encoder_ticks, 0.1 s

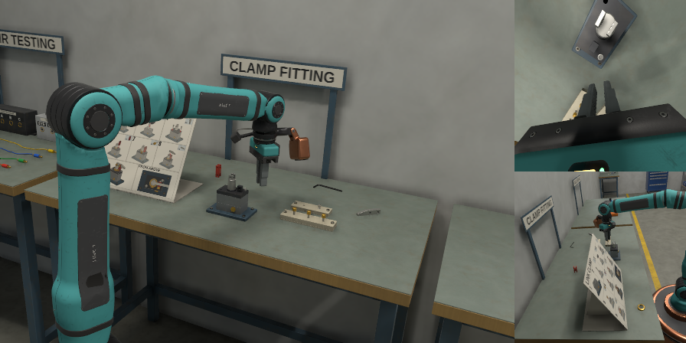R joints 20 -2 102 0 80 24, 597 -194 963, 0 0 -100, 70 72 0, 15. Camera -683 -714 1482, 87 36 -34, 40 -91 5
2276,2021,3209,2051,2961,2321,15

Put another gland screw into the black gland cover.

2321,2083,3162,2051,2946,2339,27
